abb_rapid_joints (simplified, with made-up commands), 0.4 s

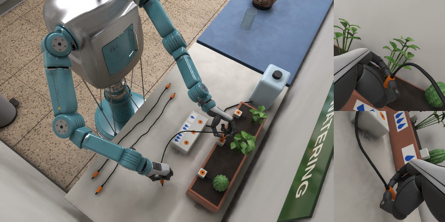R joints 49 38 -39 69 60 -49 -41, 631 -321 868, 26 -20 -95, 69 72 4, 2, tips 18 34 106, 19 58 108, 7 44 66. L joints 63 -9 -45 40 -15 -30 125, 748 -58 1004, 56 -72 -41, -79 -61 0, 3, tips 19 -33 107, 20 -57 108, 6 -46 62. Torso joints 334. Base. Camera 773 -510 1914, -28 39 -88, 79 61 2
T_ROB_R: MoveAbsJ [48.8,38.2,-38.9,69.2,60.0,-49.2,-41.2], v10, fine, tool0;
T_ROB_R: g_MoveTo 1.8;
T_ROB_R: Set_thumb [17.5,34.2,105.9];
T_ROB_R: Set_index [18.7,58.3,108.2];
T_ROB_R: Set_middle [6.7,43.8,66.2];
T_ROB_L: MoveAbsJ [63.2,-9.5,-44.9,40.2,-14.8,-29.9,125.1], v10, fine, tool0;
T_ROB_L: g_MoveTo 3.3;
T_ROB_L: Set_thumb [19.4,-33.1,106.6];
T_ROB_L: Set_index [19.9,-57.3,107.7];
T_ROB_L: Set_middle [6.3,-45.6,62.4];
Set_torso [333.8];
Set_base [0.0,0.0,0.0];

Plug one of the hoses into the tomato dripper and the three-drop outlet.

T_ROB_R: MoveAbsJ [50.7,36.0,-34.1,65.8,67.1,-53.1,-33.4], v100, fine, tool0;
T_ROB_R: g_MoveTo 0.0;
T_ROB_R: Set_thumb [19.6,42.0,101.9];
T_ROB_R: Set_index [20.4,49.0,103.0];
T_ROB_R: Set_middle [6.7,44.9,62.4];
T_ROB_L: MoveAbsJ [63.1,-9.4,-44.9,40.3,-14.8,-30.0,125.1], v10, fine, tool0;
T_ROB_L: g_MoveTo 0.0;
T_ROB_L: Set_thumb [20.4,-41.8,103.1];
T_ROB_L: Set_index [20.7,-47.5,102.0];
T_ROB_L: Set_middle [6.3,-45.6,61.6];
